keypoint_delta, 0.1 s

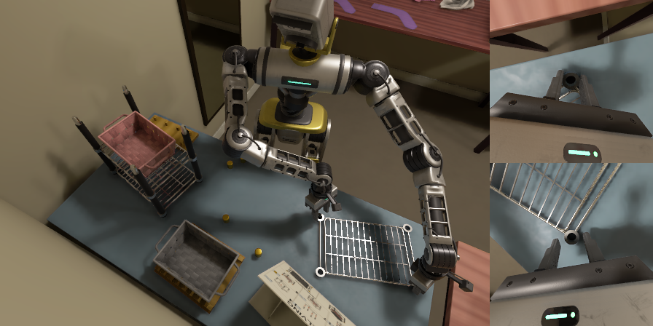R 260 942 419, 15 97 -21, -80 0 -59, 44. L 547 968 170, 15 97 -21, -80 0 -59, 30. Base. Camera 986, -2 82 57, 100 2 0

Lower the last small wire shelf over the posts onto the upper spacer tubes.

R500518501500500499500500499 L499500501509498502496498492 B500500500
